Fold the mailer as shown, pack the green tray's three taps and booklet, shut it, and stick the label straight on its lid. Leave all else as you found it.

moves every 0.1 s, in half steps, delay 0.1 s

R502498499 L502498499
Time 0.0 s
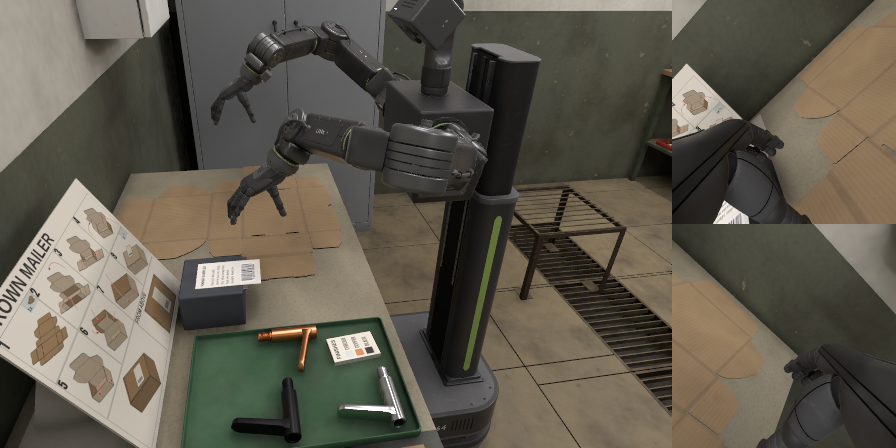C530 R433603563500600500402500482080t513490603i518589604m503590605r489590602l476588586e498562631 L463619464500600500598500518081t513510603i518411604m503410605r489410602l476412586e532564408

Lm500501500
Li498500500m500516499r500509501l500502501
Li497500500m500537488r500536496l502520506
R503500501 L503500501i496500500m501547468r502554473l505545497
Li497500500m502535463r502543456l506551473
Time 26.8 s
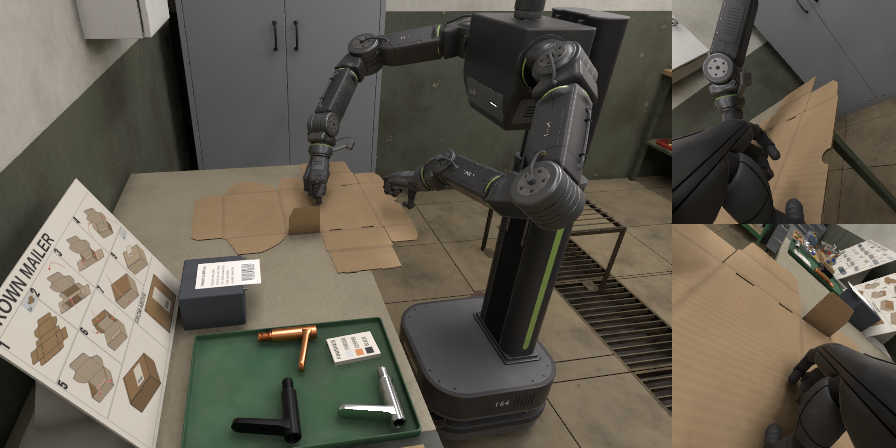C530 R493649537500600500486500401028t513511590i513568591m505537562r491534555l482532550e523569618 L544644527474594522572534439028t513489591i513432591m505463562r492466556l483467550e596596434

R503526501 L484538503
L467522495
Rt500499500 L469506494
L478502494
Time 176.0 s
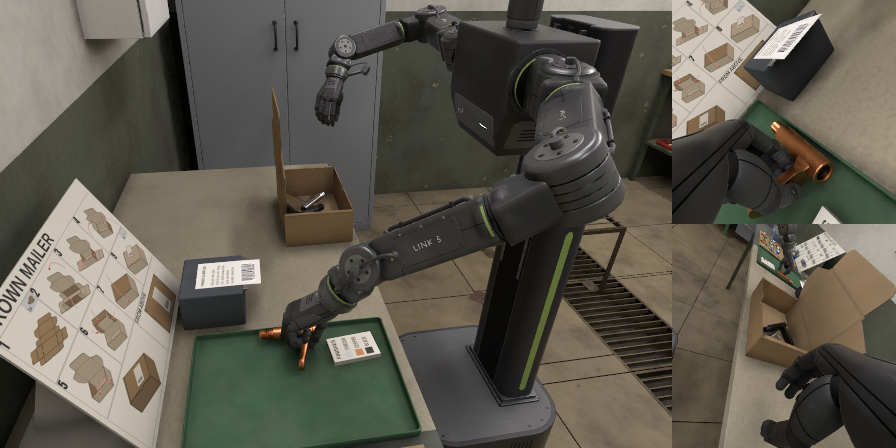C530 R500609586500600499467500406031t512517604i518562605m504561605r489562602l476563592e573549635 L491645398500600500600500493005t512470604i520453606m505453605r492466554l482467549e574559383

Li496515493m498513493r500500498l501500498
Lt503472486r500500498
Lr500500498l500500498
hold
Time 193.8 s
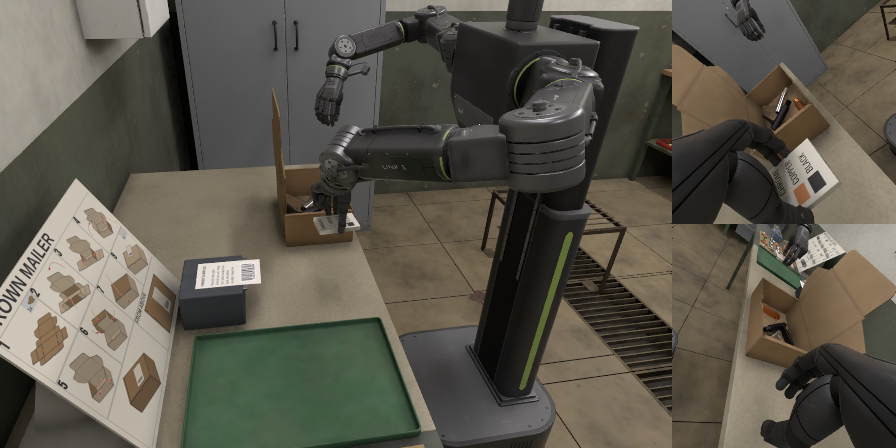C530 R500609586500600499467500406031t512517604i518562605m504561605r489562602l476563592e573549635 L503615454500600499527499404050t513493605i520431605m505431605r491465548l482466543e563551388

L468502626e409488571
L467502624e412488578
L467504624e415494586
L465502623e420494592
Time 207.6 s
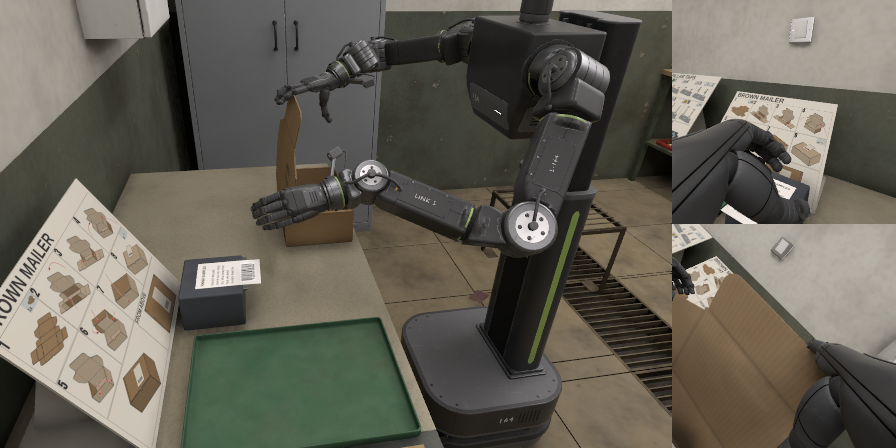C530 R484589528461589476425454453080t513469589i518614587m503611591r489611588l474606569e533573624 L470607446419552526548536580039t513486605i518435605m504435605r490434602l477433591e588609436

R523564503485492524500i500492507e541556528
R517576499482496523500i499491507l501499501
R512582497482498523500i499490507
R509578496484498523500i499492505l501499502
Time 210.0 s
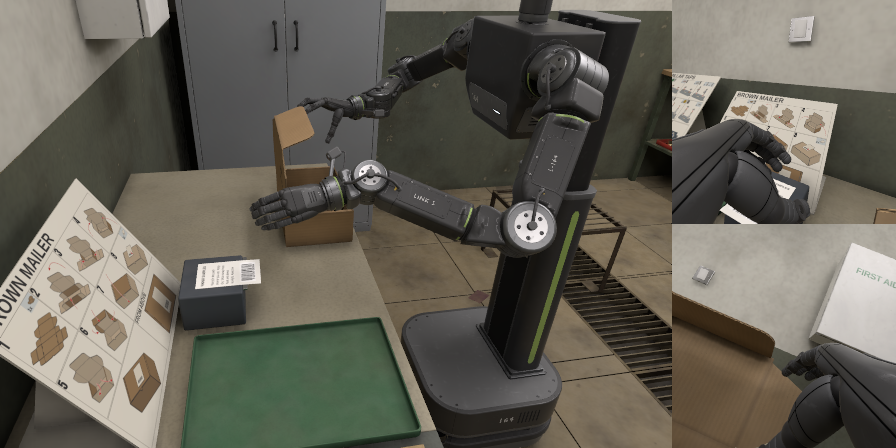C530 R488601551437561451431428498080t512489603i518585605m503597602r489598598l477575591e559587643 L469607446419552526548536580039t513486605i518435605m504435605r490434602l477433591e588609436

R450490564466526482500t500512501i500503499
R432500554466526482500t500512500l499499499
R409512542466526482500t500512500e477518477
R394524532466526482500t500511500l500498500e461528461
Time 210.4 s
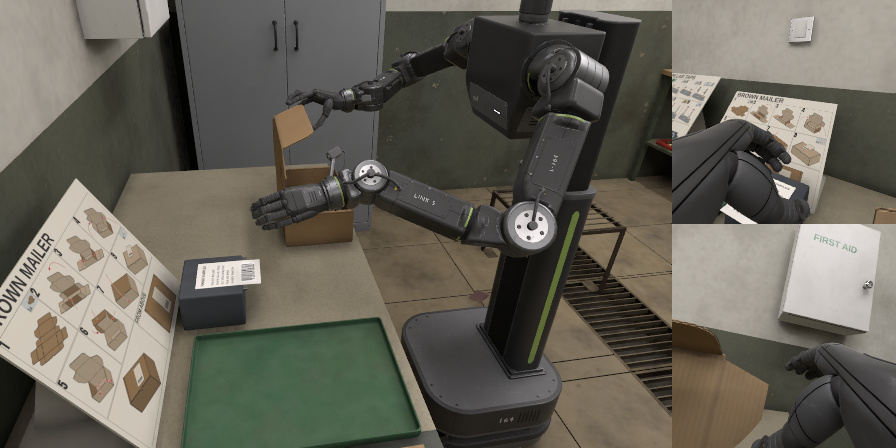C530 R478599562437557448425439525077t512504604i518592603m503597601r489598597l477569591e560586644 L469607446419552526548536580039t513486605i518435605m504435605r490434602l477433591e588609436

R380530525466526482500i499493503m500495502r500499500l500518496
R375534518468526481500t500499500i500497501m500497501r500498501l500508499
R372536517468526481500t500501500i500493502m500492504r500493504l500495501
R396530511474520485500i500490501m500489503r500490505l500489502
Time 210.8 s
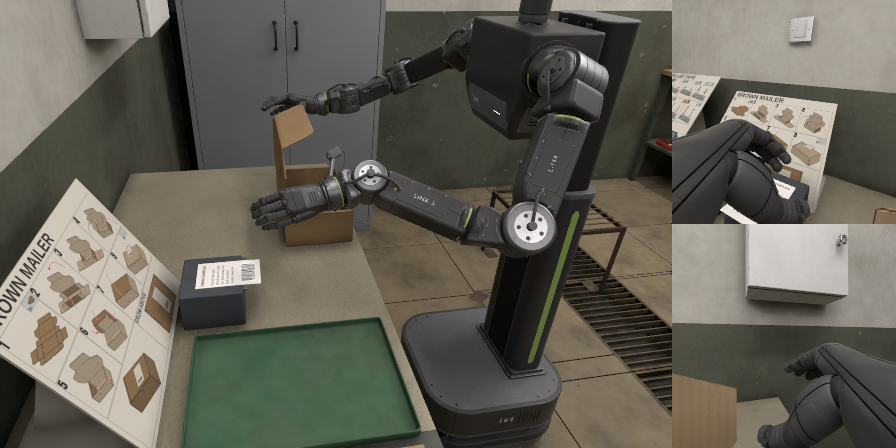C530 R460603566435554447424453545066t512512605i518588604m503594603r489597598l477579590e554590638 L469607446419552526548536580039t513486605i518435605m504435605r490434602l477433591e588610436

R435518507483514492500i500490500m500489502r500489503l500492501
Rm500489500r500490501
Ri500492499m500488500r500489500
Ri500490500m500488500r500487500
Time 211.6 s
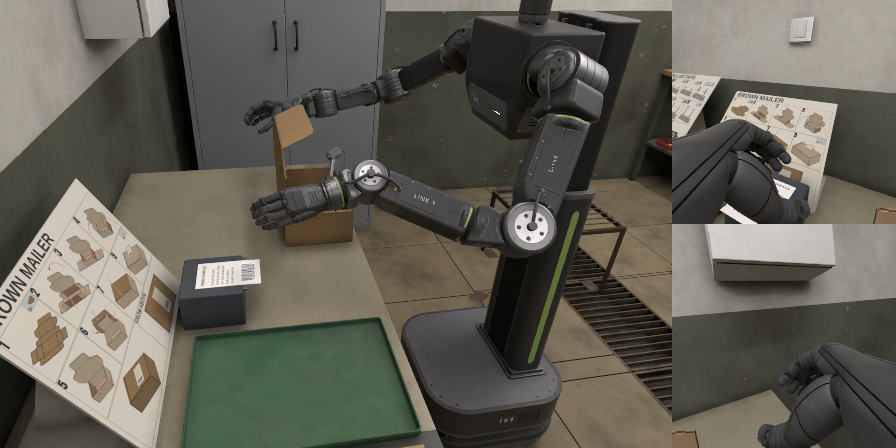C530 R446607568434552447426464557042t513513605i518567606m503568605r489568602l477567592e548595629 L469607446419552526548536580039t513486605i518435605m504435605r490434602l477433591e588610436

R504496498t500501500i500499500m500498500
Rt500498500m500499500
hold
R502498499
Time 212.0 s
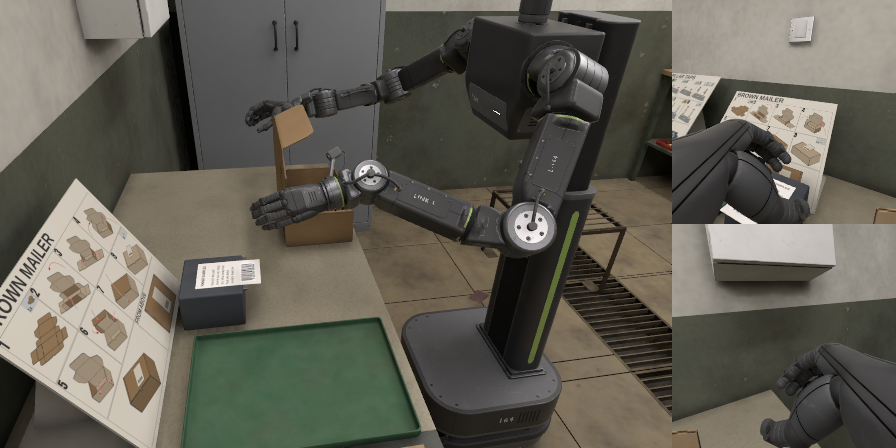C530 R446607568434552447426464557037t513515604i518565605m503565605r489565602l477567592e548594629 L469607446419552526548536580039t513486605i518435605m504435605r490434602l477433591e588610436

hold
hold
R503498472e488502483 L494498527
R507498447499500503500e482510469 L490498551499500503500
R515498439e485516465 L492498560
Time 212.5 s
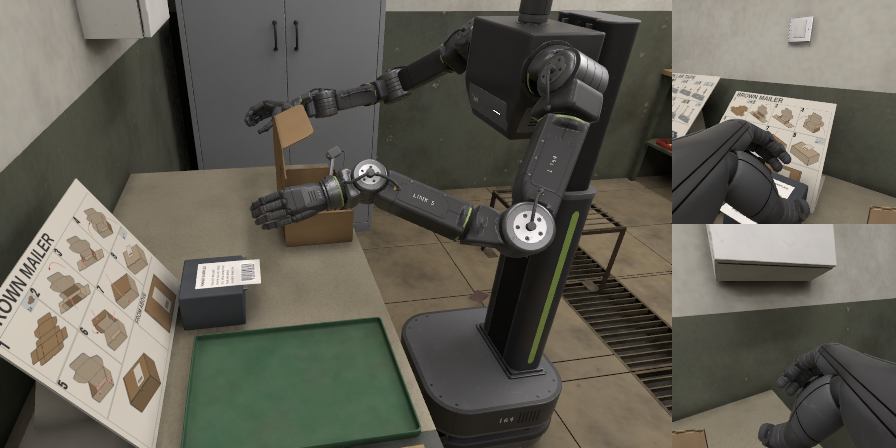C530 R446607566433552447426464557039t513514604i518565605m503565605r489565602l477567592e548595628 L469607448419552526548536580039t513486605i518435605m504435605r490434602l477433591e588610436

R521498454 L503498551
R530498469 L517498538
R535498480 L526498530
R541498484 L534500527
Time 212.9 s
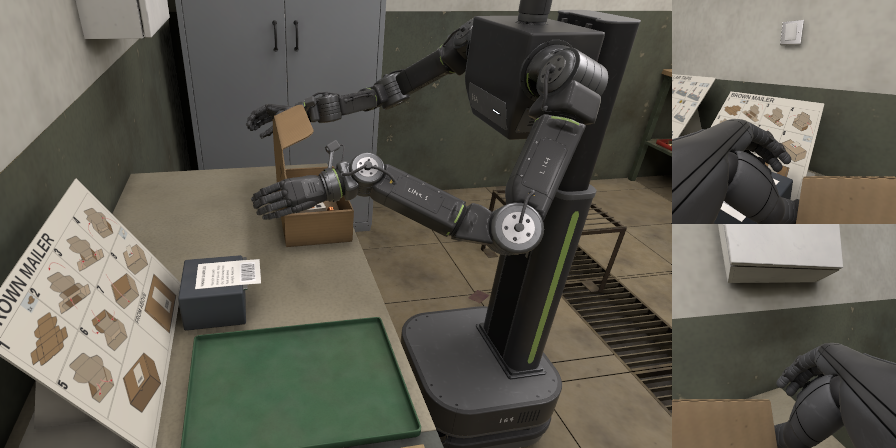C530 R450607558433551447427463557037t511516604i518565605m503565605r489565602l477567592e547597625 L470607457418552525548537580037t512485604i518435605m504435605r490434602l477433591e586613442

R546500484 L536500528
R548502479t504495501 L539502533t503505500
R550502474500500500500t505493501 L537502540t504507500
R547502468t505493501 L534502546t505507500e513518519
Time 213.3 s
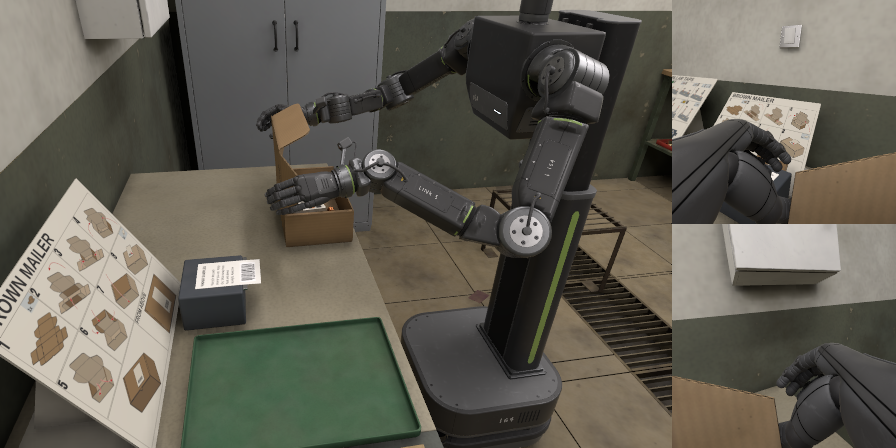C530 R457607556433551446426463556036t510517604i518565605m503565605r489565602l477567592e549598626 L475607461418552526549537579035t510483604i518435605m504435605r490434602l477433591e590615442

R546500465t504494500e501512488 L529500551t504506500e508516523
R540500458t503496500 L522500554t504504500e501516528
R534498452500500500500 L515498554500500500500e493512529
R522496455502490495500 L506496548500510496500
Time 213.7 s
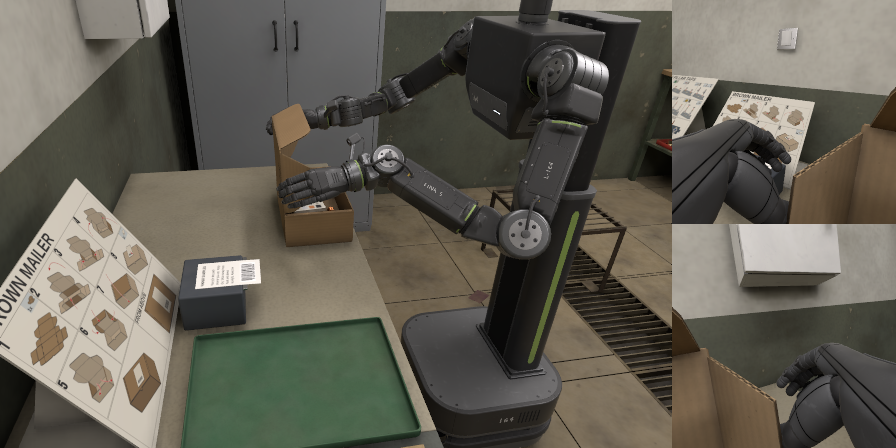C530 R464607549433551446426464557041t514511605i518565605m503565605r489565602l477567592e550601624 L479607470418552526548537580041t514489604i518435605m504435605r490434602l477433591e592618446

R511492465504478489500t501499500 L497494538500522489500
R501490473506466484500t501500500 L492490526499534483500t500500501
R496488480507460482500 L489488516500540480500
R495488485506458480500 L490486511502542479500
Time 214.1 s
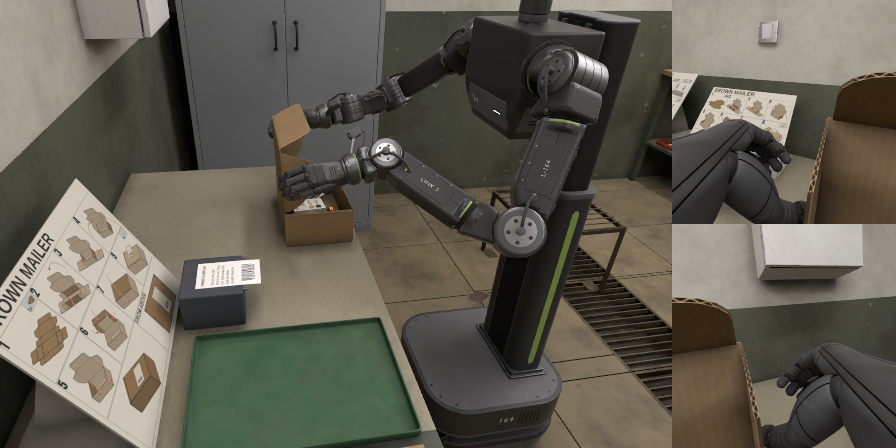C530 R465607544447558438416468543039t511514604i518565605m503565605r489565602l477567592e547597625 L478607475428558538563533571039t511486604i518435605m504435605r490434602l477433591e588614441

R494486487506458478500 L491486509504542479500
R497486488503458477500t505498501 L491486509507542477500t505503500
R495486489500458476500 L492486508509542476500
R496486491498460475500 L492486508511540475500
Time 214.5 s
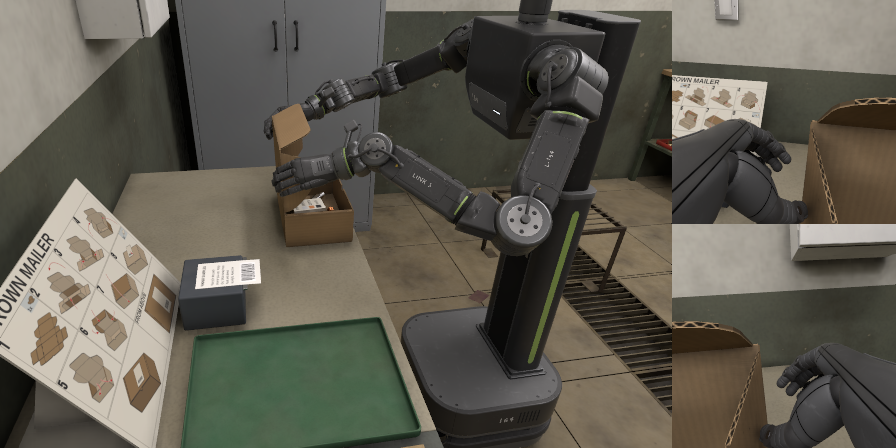C530 R465605541471565430404479520039t511514605i518565605m503565605r489565602l477567592e543587630 L477605478447565555582521554039t511486604i518435605m504435605r490434602l477433591e584603431

R496486491497460473500t505498500e467424510 L492486506512540477500t506502500
R496486491495462474500e466424502 L494488507514538476500
R497486493492462473500 L494488507516538477500
R499486492492464471500 L497488508518538477500
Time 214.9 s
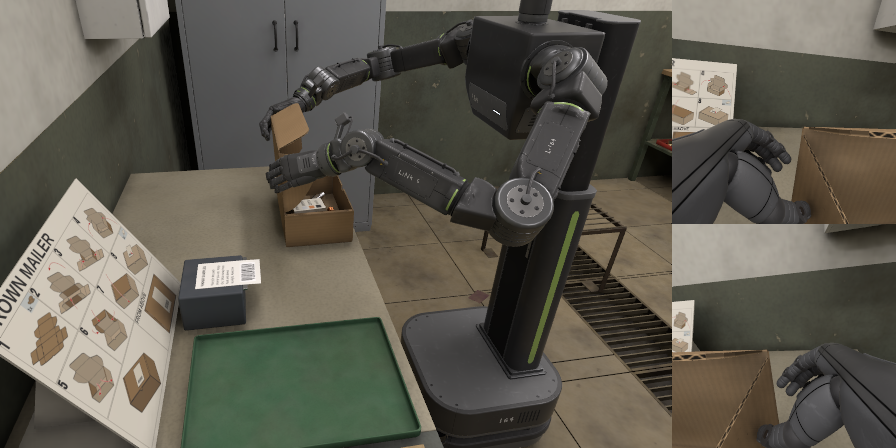C530 R465604539498566425400494497040t513512605i518565605m503565605r489565602l477567592e538575631 L476604479470566569594506535040t513488604i518435605m504435605r490434602l477433591e579593426

R501488493489466470500 L500488509520536476500t504500501
R504488489489466470500 L502488510522536475500t503500501
R509488490488464473500t502501500 L506488513521534478500
R524490489487468486500 L519490518517532490500t502499500
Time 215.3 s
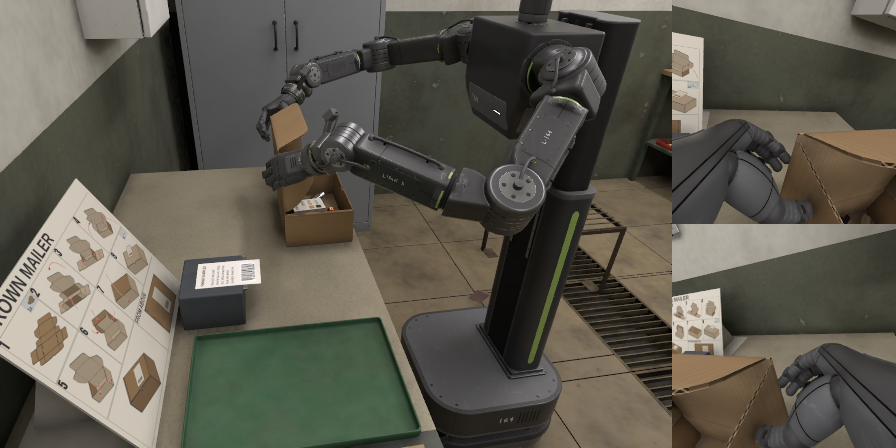C530 R465602538520561423402508480041t514511605i518565605m503565605r489565602l477567592e535571629 L476602480491561579598492517041t514488605i518435605m504435605r490434602l477433591e575589426

R541496493489474500500t502502500 L535496520511524504500
R554504498491482515500 L548506520503516516500t501498499e531516486
R557512501493490523500t501502500 L554512518498510525500
R556524504493496529500 L553522516495504528500t501498500
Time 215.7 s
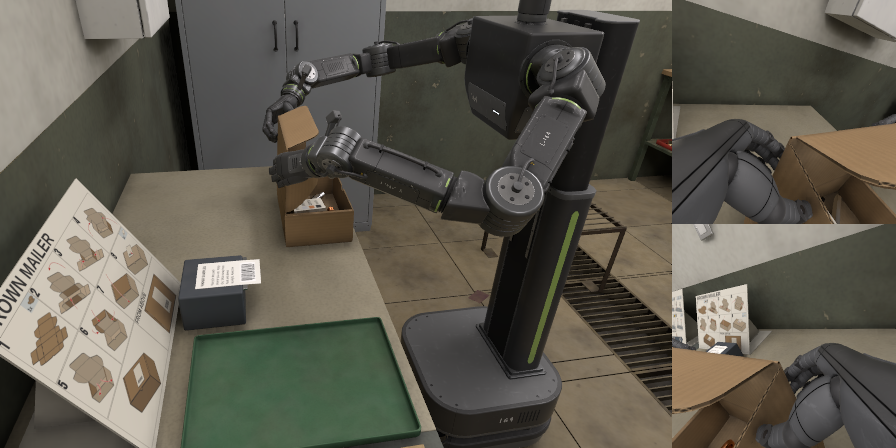C530 R472602538531557424406504465041t513512605i518566605m503566605r489566602l477567592e537575630 L483602484500557582600496502041t513488604i518435605m504434605r490434602l477433591e577591425

R552532503494498531500i500499500e536520532 L550532513494502531500
R546542506493498534500t502502500e536524528 L544542511495500533500
R540548506493500534500t502503500m500498500e536532521 L539548509494500536500t501497500m499500500l500501500
R533554505492500536500 L531554506495500537500t500493499i500503500m499501500l500505500
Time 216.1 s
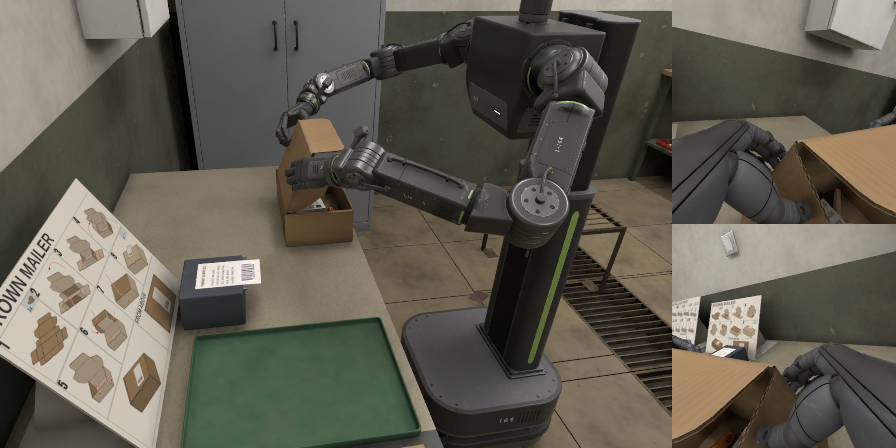C530 R480608539520559422408485465041t514511605i518565605m503566605r489567602l477567592e543579635 L490608485490559580599515501042t514489605i518435605m504434605r490433602l477433591e586595423

R526554504494500536500t501504499 L526554504494500536500t500490499i500504500m500502500
R517542503496500526500t500505499 L517540503496500526500t500491499
Rm500498500r500497501 L508524503498500514500t500492499i500503500m500503500l500502500
Rt500505500 Lt501493499i500503500m500503500r500501500l500502500
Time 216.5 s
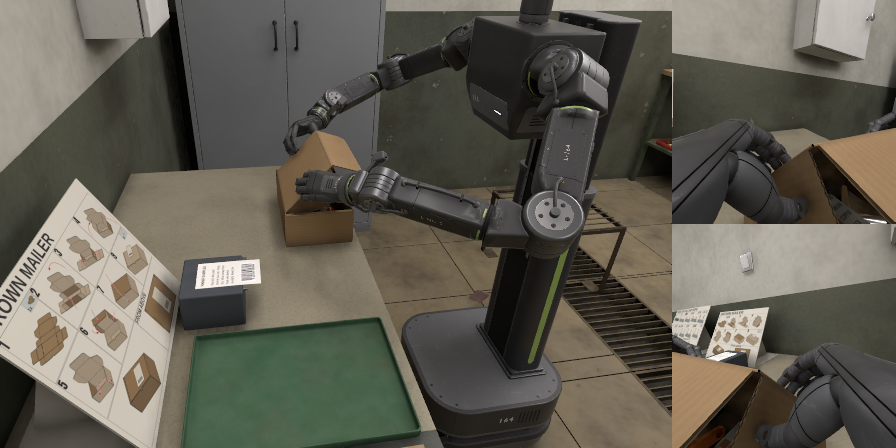C530 R483614539510559420412468465040t513513604i518565605m504565605r490567602l477567592e549586636 L493614486480559578595532500034t512483604i518438605m504435605r490433602l477438591e593600424

Lt501495500i500502500l500502500
Rr500496500 Lt501498500
Rt501505500 Lt501499500i500499500
Ri500501500r499497500l500501500 L501502502t501500500
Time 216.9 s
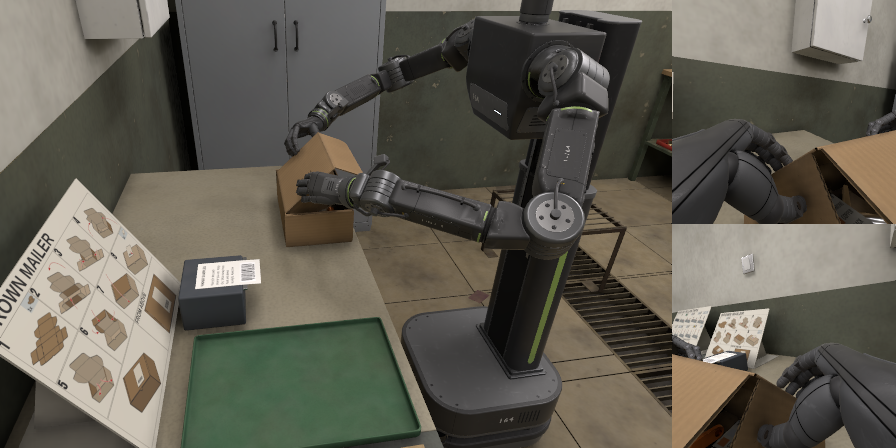C530 R483615539510559420412468465039t513513604i518565605m504565605r490566603l477567592e549587636 L493615486480559578595532500032t511482604i518440605m504436605r490433602l477440591e593600424

R499494518t501498500i500506500m500506500r499503500l500506500 Lm499501500
R496480545503502501500t501491500i500512500m499514500r499510500l500510499
R501458561513502505500t501489500r499512499 Lt501500500i500499500
R516436556526504510500t501490500m500507500r500508499
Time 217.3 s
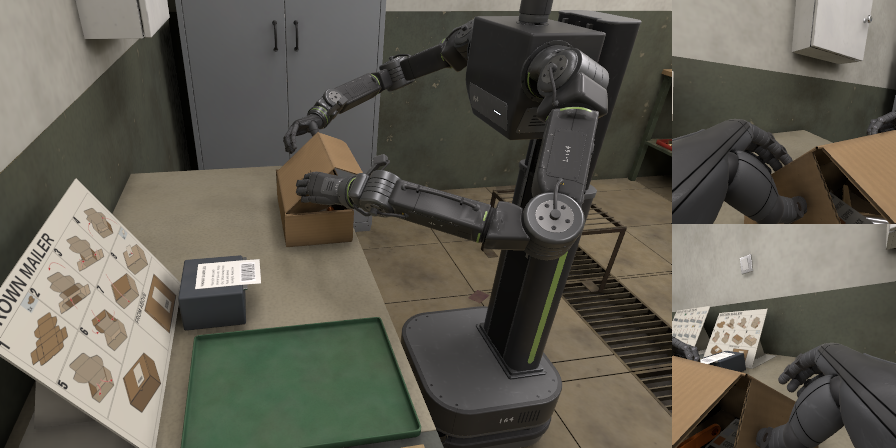C530 R482613543509560421412468465053t513508605i518573606m503574606r489573603l477575591e550586637 L493615485480559578595532500033t512483604i518439605m504435605r490433602l477440591e593600424

R529422540536504512500t500495500l500502499 Lt501500500m500501500
R536418528540504515500t500499500
R539424513542504516500m500499500l500501500
R537432499542506516500t500501500r500499500
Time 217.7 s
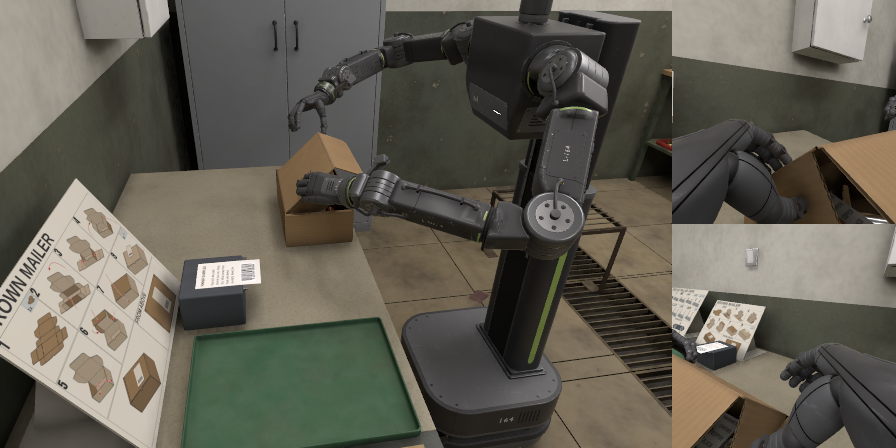C530 R487600551502577436414469460063t513501605i518577606m503577606r490578602l477579590e553568647 L493615485480559578595532500034t511483604i518438605m504435605r490433602l477440591e593600424

R536444473542506516500 Lt501501500
R535458445542506516500
R534474415541506519500
R534488389541506519500
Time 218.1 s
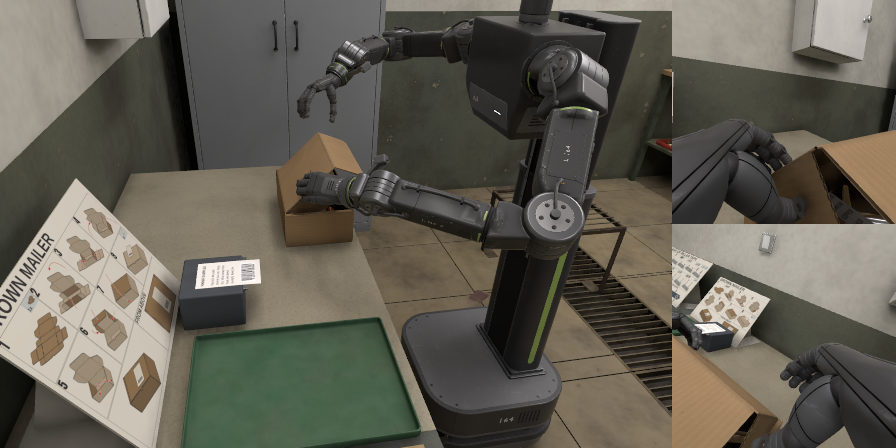C530 R492593544492590457415471455062t513502605i518577606m503577606r490577602l477578590e547567642 L493615486480559578595532500035t511484604i518438605m504435605r490433602l477440591e593600424

R534496374540506517500e389520372
R536500368540506517500e389506352
R535510382534506518500e407486360
R529528408524504520500e435476387
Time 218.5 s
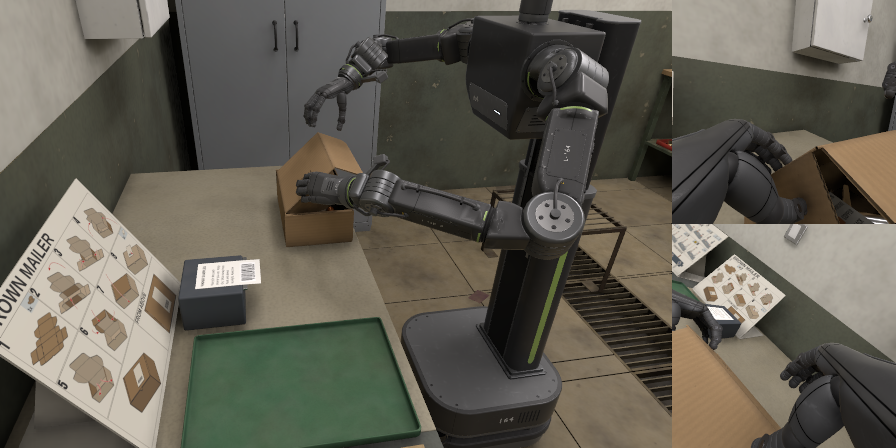C530 R498593524481596479417473452062t513502605i518577606m503577606r490577602l477578590e529569620 L493615485480559578595532500035t511484604i518438605m504435605r490433602l477440591e593600424

R521548445512504521500e466492434
R514558476498502521500e493518475
R505564496492500521500e510542498
R492564501486500524500e518554512
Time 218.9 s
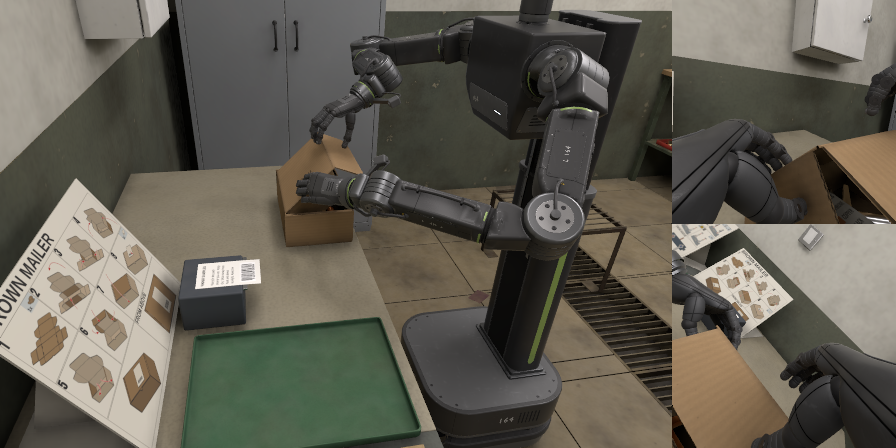C530 R500600516471594483419466452062t513502605i518577606m503577606r490577602l477578590e525568612 L493615485480559579595532500035t511484604i518438605m504435605r490433602l477440591e593600424

R479562503487498521500e523558512
R469556499489498516500e521554508
R471544500
R480526500498500505500t499500500
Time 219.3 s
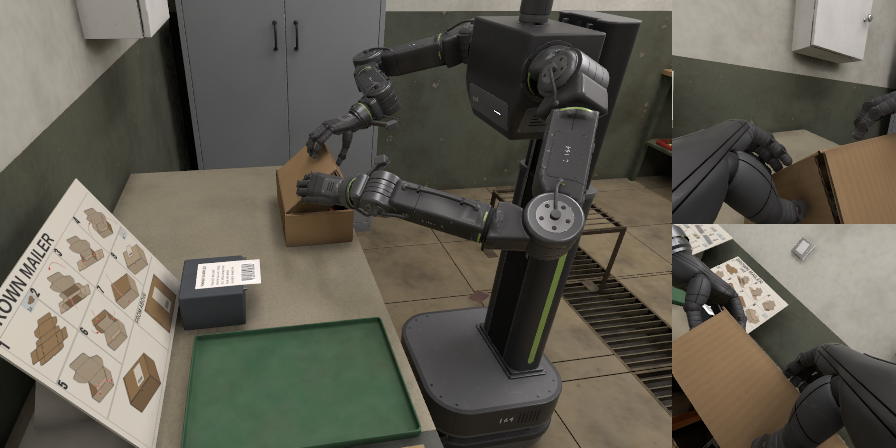C530 R495611516461589476424454454062t513502605i518577606m503577606r490577602l477578590e529578613 L493615485480559578595532500036t510485604i518438605m504436605r490434602l477440591e593600424

hold
Lt502500500i500498500m500499500l500497500
Ll500493500
Rt498503500
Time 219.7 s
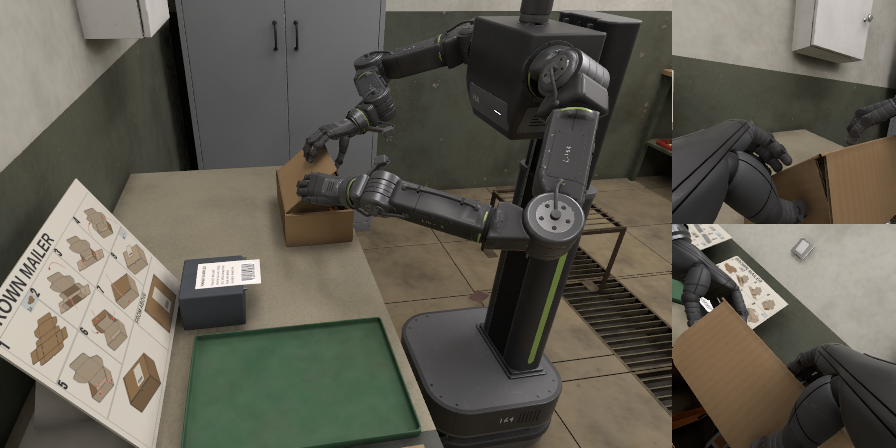C530 R495612516460589476424454454064t514500604i518577606m503577606r490577602l477578590e529579613 L493615485480559578595532500037t510486604i518437605m504435605r490434602l477438591e593600424

R497508503500500500500t498502500i500502500m500502500r500502500l500501499 L501496497
R499526503502500495500 L504486474498498501500t503500500i500499500l500498500
R502546504508500488500t497502501i500501500 L508478448496496502500t502501500i500498500m500499500r500499500l500498500
R505550507514500476500 L502476431489490509500t501502500i500497500m500498500l500498500
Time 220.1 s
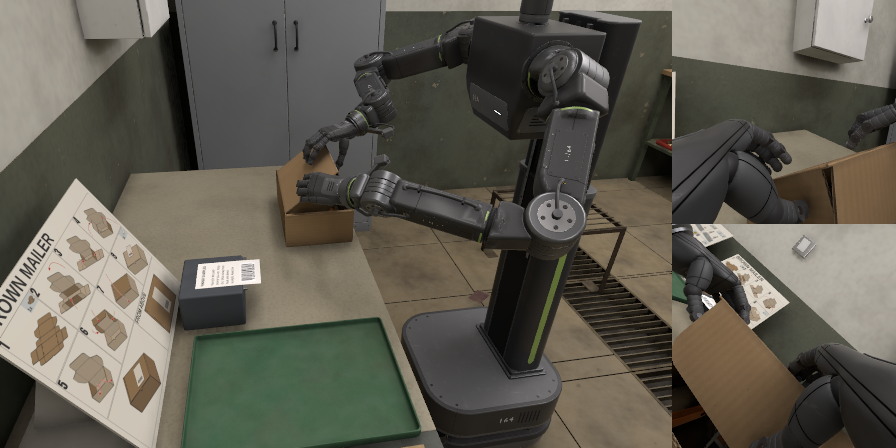C530 R495615516463590478423456454067t514498604i518578606m503578606r489579602l478577591e529580613 L493614482479559578595532501039t512486604i518435605m504435605r490434602l477432592e594599422

R509544511519500468500t496504501 L494482426480482515500
R521530517521500464500 L485488437474476520500
R534524522521500464500t499505501i500495501m500498500r500495500l499499501e489476496 L482492445470472522500
R543522523520500465500t501508501i499492501m500495500e490478493 L481494452471472524500
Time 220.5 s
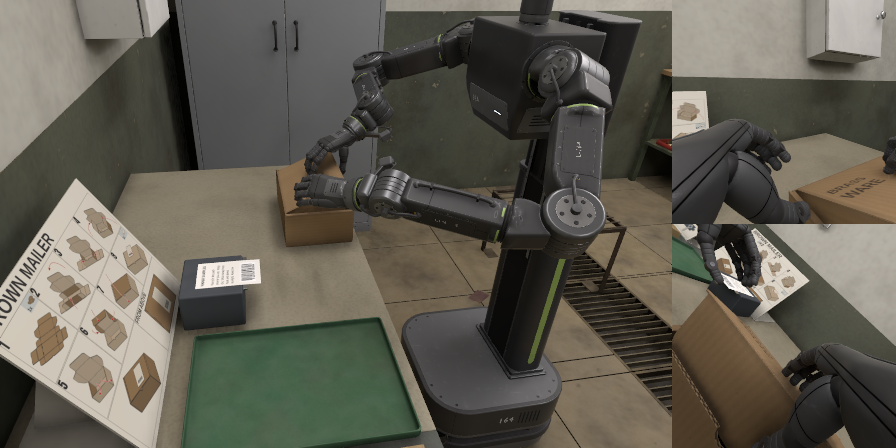C530 R497621517477596486417473450070t512499605i518582605m503581605r489579602l478577591e528579612 L492612471467565569591540506042t512488604i518433605m504433605r490433602l477431592e597596419

R545522517519500468500t501507500i499493501m500495500e490482491 L480496454471472524500
R538526512515500474500t500506500i500495501m500496500r500504500l500504498 L481498456471472524500
R527526506512500482500t500505500i500496500m500496500 L480502454469470525500
R512520503t500493499i500502499m500499500 L480506450469470525500
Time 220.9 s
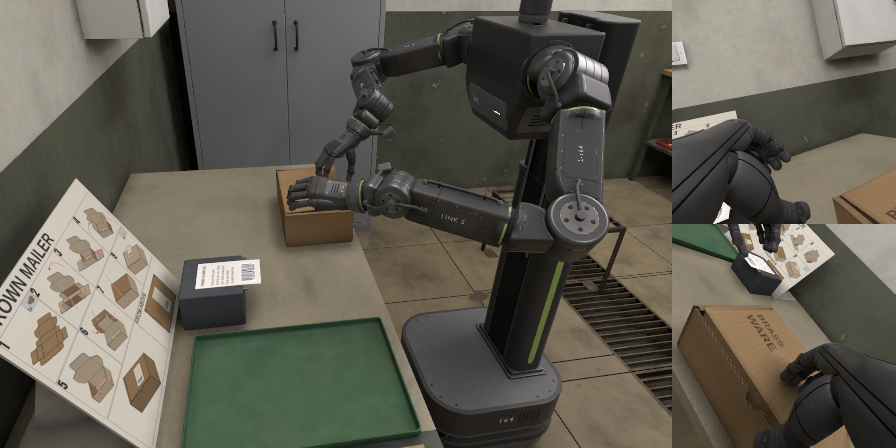C530 R505626520495600497414494449056t513508605i517576606m503578605r489578602l477578590e527577610 L487611461446569548582555513042t512488604i518433605m504433605r490433602l477431591e601602422

Ri500504499m500501500l500500501 L479512448469470525500
R503504501501500497500 L480520445469470525500
R501504502i500502500 L479528444469470525500
Ri500499500l500501500 L479538442471470524500
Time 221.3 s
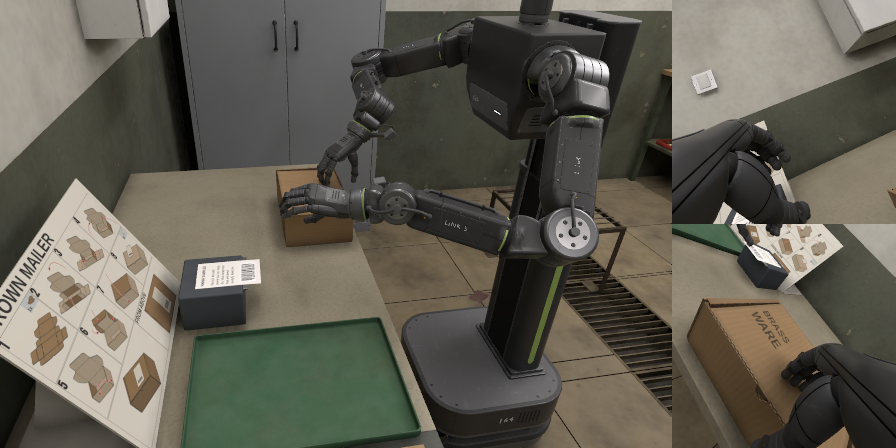C530 R505627521496600498414496449066t513501604i517579605m503579604r489579602l477578590e527577610 L483613453432567528573567515042t512488604i518433605m504433605r490433602l477431591e602609429

Ri500499500 L478544440470470522500
Rm501499501 L480552439470470522500
Rm501499502 L481558436468470523500
L481562436469470525500
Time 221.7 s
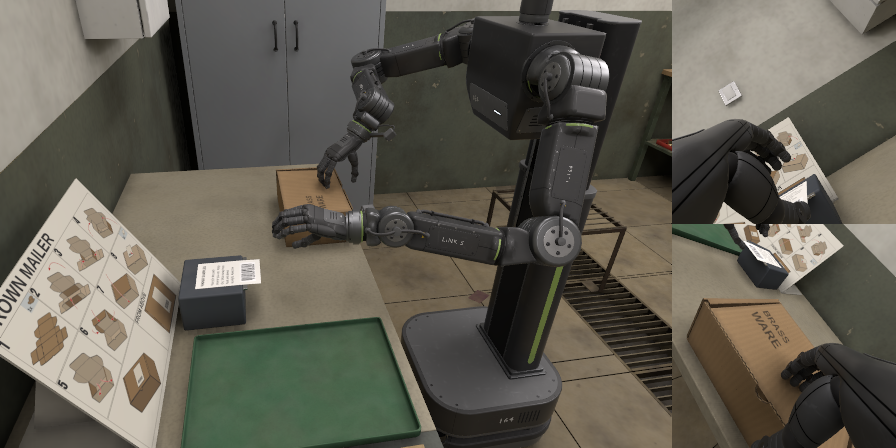C530 R505627521496600498414496449066t513500604i517578605m503579604r489579602l477580590e527577610 L479620442421561505561578514042t512488604i518433605m504433605r490433602l477431591e603618441

L482560440472472521500
L487544462480482515500
L494524481
hold
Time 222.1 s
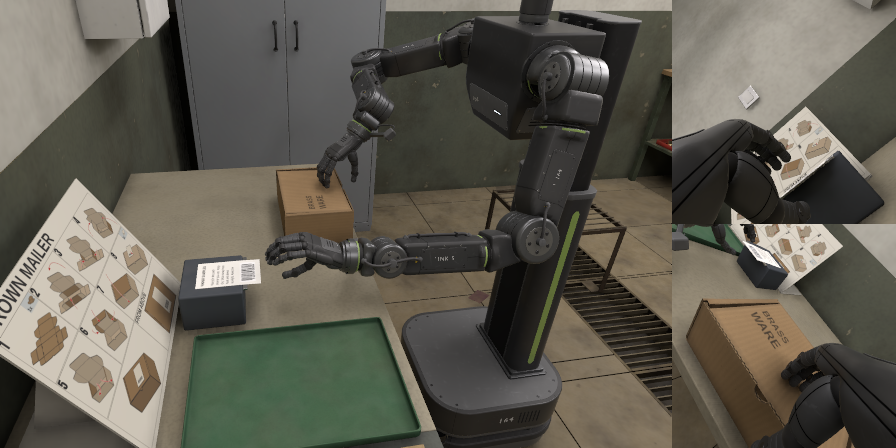C530 R505626521496600498414496449065t513500604i517578605m503578605r489579602l477580590e527577610 L476629432415550485549587509042t512488604i518433605m504433605r490433602l477431591e598624454

hold
L501498502500498500500
hold
hold
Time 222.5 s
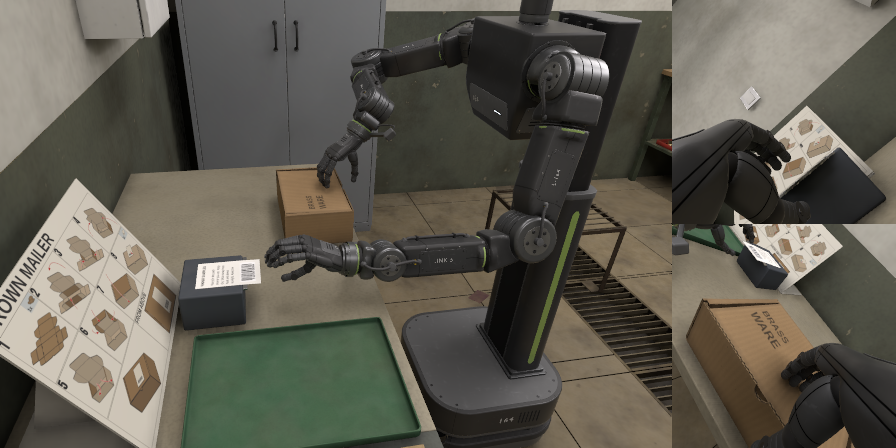C530 R505626521496600498414496449065t513500604i517578605m503578605r489579602l477580590e527577610 L476629432415550484549587509042t512488604i518433605m504433605r490433602l477431591e598624455

R502502499t500501500i500498500r500499500 L497500499t500499500i500501500l500502500
R502488499t500504500m500499500r500497500l500498501 L488500497t500495500i500505500m500505500r500505500l500506500
R502472499t500512501i500494501m500497500 L476500495
R500456500t501520500i500490501m500494500e489462500 L467500495t500495500i500505500m500505500r500505500l500506500
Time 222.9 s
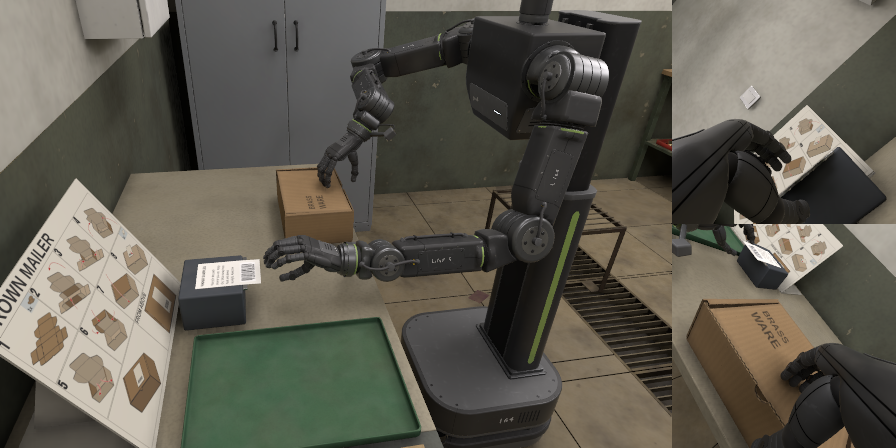C530 R505625520497600498414496449059t513504605i517576605m503577605r489577602l477578591e526576609 L474630431415550484549587509035t512485604i518437605m504437605r490436602l477436592e596623455

R501450502t500499500i501500500m500498500e487450499 L463498496t500496500i500505500m500505500r500505500
R503462501i500503500e488456499 L463498496t501500500i500501500m499500500
L465500496500498500500t501490498i499505499m500503499
Ri500502500 L476500495t500499500i500501500m500501500
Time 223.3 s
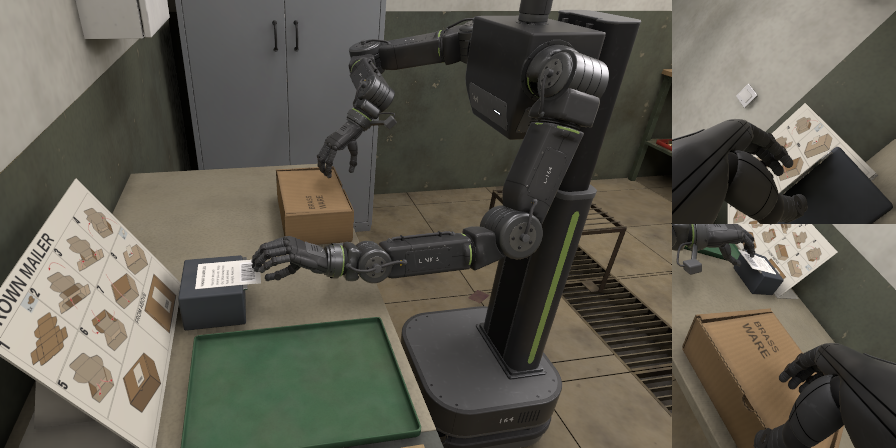C530 R505619520497600498414496449057t513505605i518575606m503575605r489576602l477578591e525570609 L468630430415550484549587509028t513480604i518441605m503440605r490441602l476439592e589621455

R501498502 Lt500495500i500503500m500502500
Rt500499500 Lt501487497i500508498m500505499
Lt500502500i500499500m500501500
hold
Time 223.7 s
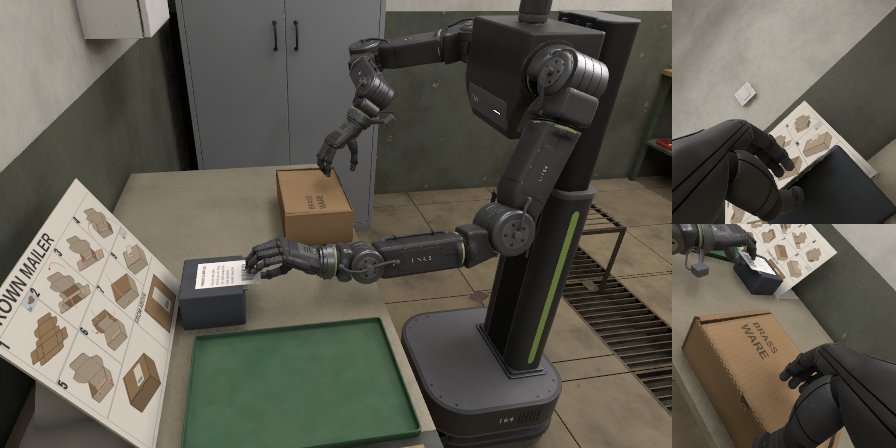C530 R505618521497600498414497449059t513503605i518576606m503575605r489576602l477578591e525569610 L466630430415550484549587510014t514471603i518446604m503444604r490441602l476439592e587620455

L501498502t499509502m500498501
Lt499499501i500503500m500504500r500505500l500505500
Li500504500
L503498501t500495500i500504500m500505500r500505500l500505500
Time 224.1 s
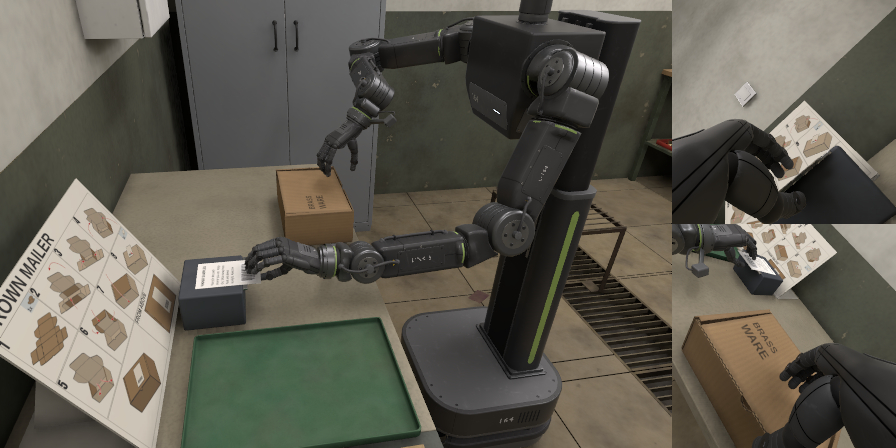C530 R505618521497600498414497449059t513503605i518576606m503575605r489576602l477578591e525569610 L466630430415550484549587510019t512477604i518445605m503445605r490445602l476443592e587620455

Lt500496500i500504500m500504500r500505500l501505500
Lt500496500i500504500m500504500r500505500l501505500
Lt500496500i500504500m500505500r500505500l500505500
Lt500496500i500504500m500505500r500505500l500505500
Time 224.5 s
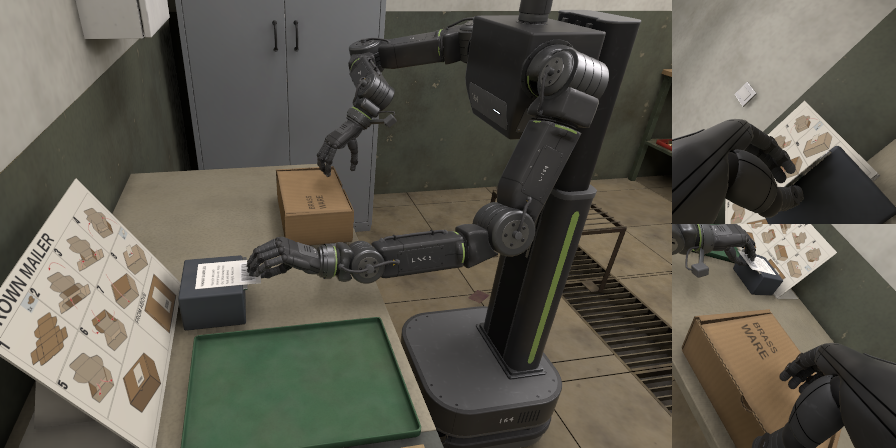C530 R505618521497600498414497449059t513503605i518576606m503575605r489576602l477578591e525569610 L466630430415550484549587510010t513472604i518449605m503450605r490451602l477449592e587620455

Lt500496500i500504500m500505500r500505500l500505500
Lt500496500i500504500m500505500r500505500l500505500
Lt500495500i500505500m500505500r500504500l500504500
Lt500495500i500505500m500500499
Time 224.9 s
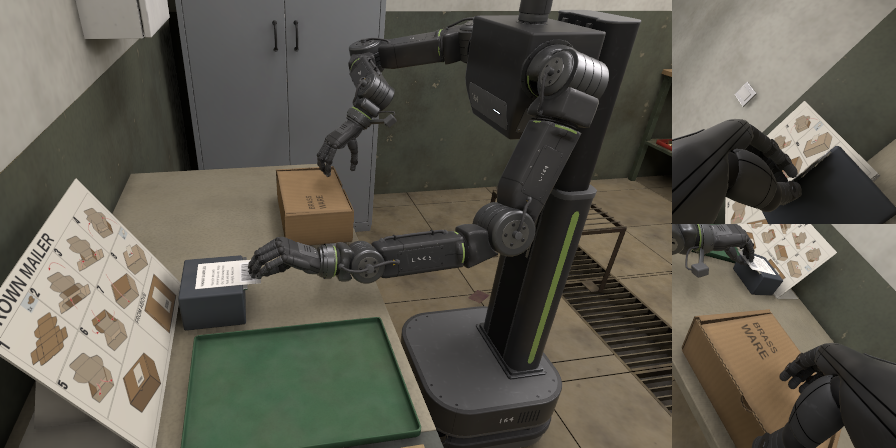C530 R505618521497600498414497449059t513503605i518576606m503575605r489576602l477578591e525569610 L466630430415550484549587510003t513469605i518454605m503454606r490456602l477455592e587620455

Lt500497499i500503500m500502499r500503500l500502500
Lt501493497i500502498m500503498r500501499l500503500
Lt501489496i499504498m500505499r500503499
Lt501486495i499505498
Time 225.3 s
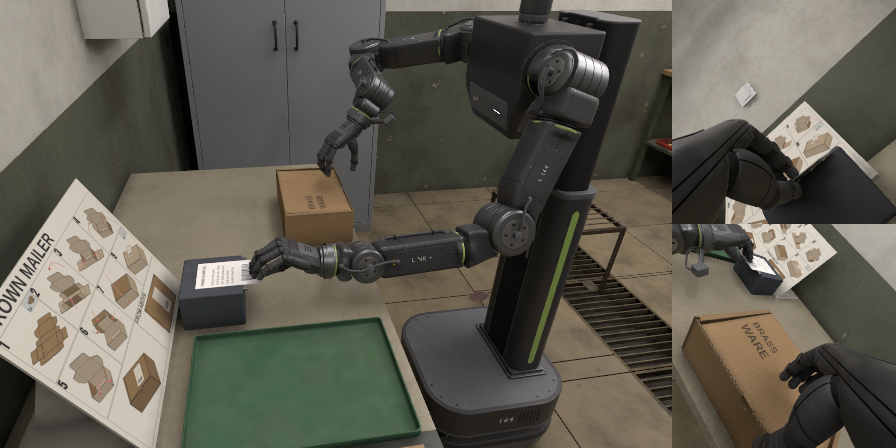C530 R505618521497600498414497449059t513503605i518576606m503575605r489576602l477578591e525569610 L466630430415550484549587510000t513468605i518455605m503455605r489457602l476458592e587620455

Li499505498m501505498
Lt501489496r501503498
Lr501504498
hold
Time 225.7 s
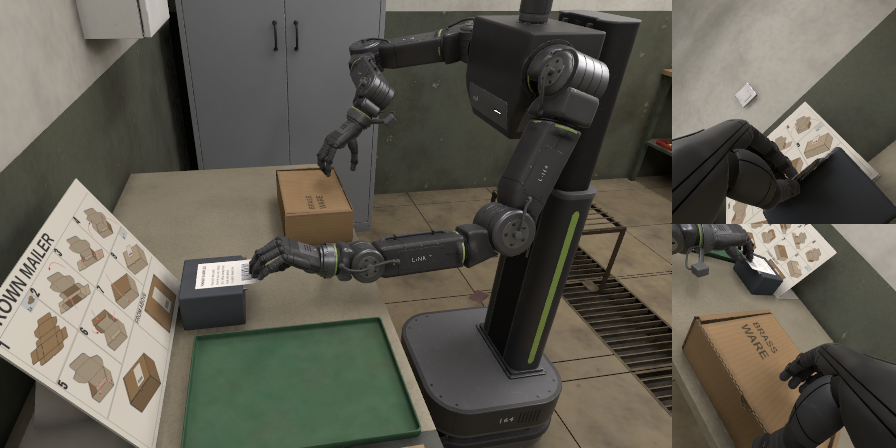C530 R505618521497600498414497449059t513503605i518576606m503575605r489576602l477578591e525569610 L466629430415549483548587509000t513466604i517456605m504455606r489457603l476459592e587620455

Lr500503499
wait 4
Le495502509
hold
R488496512504488498500 L503488501r501504498
R470492526507474495500 L505472502
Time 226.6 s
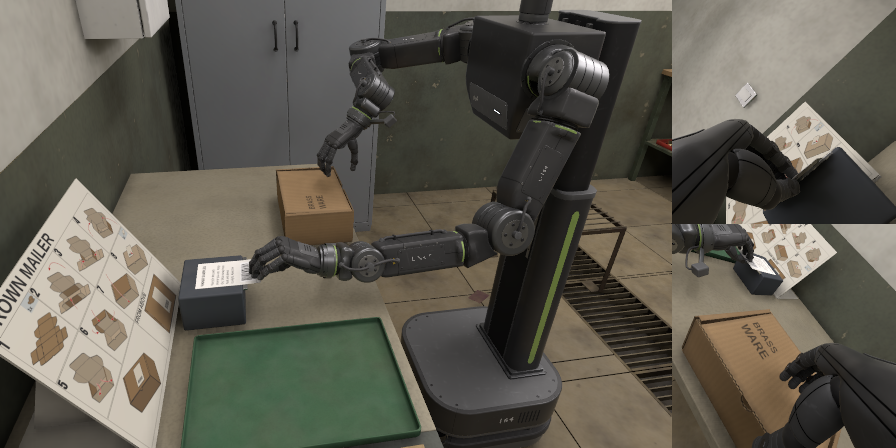C530 R505618521497600498414497449059t513503605i518576606m503575605r489576602l477578591e525569610 L466629430415549483549587509000t513466604i517456605m504455606r489457603l476459592e587621456

R453488538510462493500 L510454502
R447486543511456491500 L514440502
R448484545511456491500 L519428505
R447484543511456491500 L522422506t500492497i500505498r500499500
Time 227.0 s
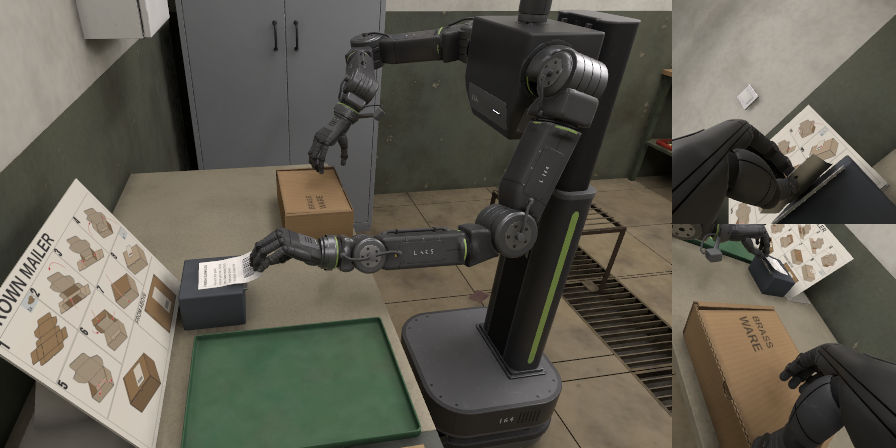C530 R498617527501600504427504432059t513503605i518576606m503575605r489576602l477578591e526563616 L468622430415550483549587510000t513465604i517456605m504456605r490460601l476459592e590621453

R445484544510456493500 L530414504e527492457
R445486544510456493500 L539410509
R445486544510454493500e497478499 L552414528500500500500
R447486543512454493500 L559426555
